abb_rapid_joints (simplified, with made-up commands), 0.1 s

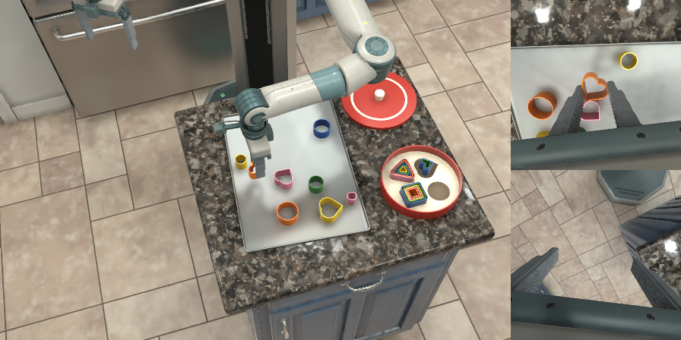R joints 103 50 -84 126 106 -98 78, 469 -231 235, 0 0 -100, 0 100 0, 128. L joints 81 42 -80 91 -97 94 -6, 661 267 84, 0 0 -100, -81 -58 0, 41. Torso joints 769. Base. Camera 1483 633 1481, -49 -22 -84, -33 94 -6
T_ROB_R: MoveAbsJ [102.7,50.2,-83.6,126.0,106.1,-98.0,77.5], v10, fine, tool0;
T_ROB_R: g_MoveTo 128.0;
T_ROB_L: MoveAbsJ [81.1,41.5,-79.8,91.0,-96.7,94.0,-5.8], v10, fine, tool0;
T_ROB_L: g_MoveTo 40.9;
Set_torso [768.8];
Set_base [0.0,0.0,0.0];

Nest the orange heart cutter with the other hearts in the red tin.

T_ROB_R: MoveAbsJ [102.8,50.1,-83.6,126.1,106.1,-98.0,77.6], v10, fine, tool0;
T_ROB_L: MoveAbsJ [80.8,48.4,-78.8,94.9,-95.9,94.5,-2.8], v300, fine, tool0;
T_ROB_L: g_MoveTo 35.2;
